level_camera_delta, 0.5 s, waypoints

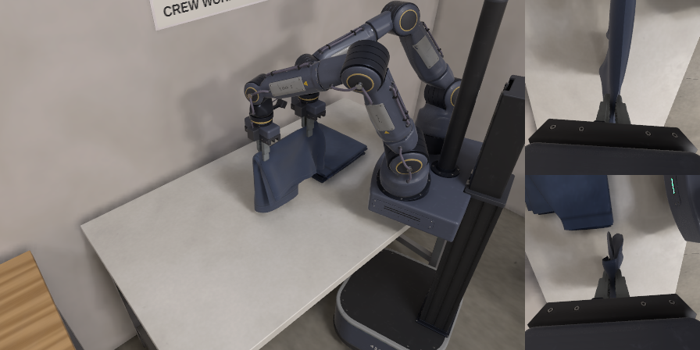R 117 707 1116, 1 100 0, 65 0 -76, 9. L -29 708 991, 0 100 0, 65 0 -76, 8. Base. Camera 983, -3 62 78, 100 5 0

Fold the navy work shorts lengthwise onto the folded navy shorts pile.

R495500507500495501496 L502500501500494500496 B500500500
